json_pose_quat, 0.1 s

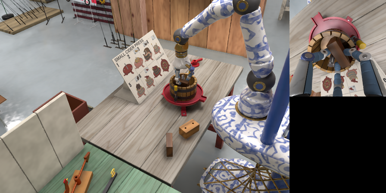R 433 48 158, -1 -3 -100, 78 62 -2, 39, tips 0 -29 147, 22 12 147, -25 14 147. Base. Camera -172 945 914, 55 -55 -62, -75 -66 -8
{"arm": {"position": [0.433, 0.048, 0.158], "rotation": [0.002, 0.434, 0.901, -0.015], "gripper": 0.039, "thumb": [0.000, -0.029, 0.147], "index": [0.022, 0.012, 0.147], "middle": [-0.025, 0.014, 0.147]}, "base": [0.000, 0.000, 0.000]}

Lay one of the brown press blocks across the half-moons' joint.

{"arm": {"position": [0.433, 0.048, 0.149], "rotation": [0.002, 0.434, 0.901, -0.014], "gripper": 0.024, "thumb": [0.000, -0.026, 0.147], "index": [0.014, 0.008, 0.143], "middle": [-0.020, 0.014, 0.146]}}
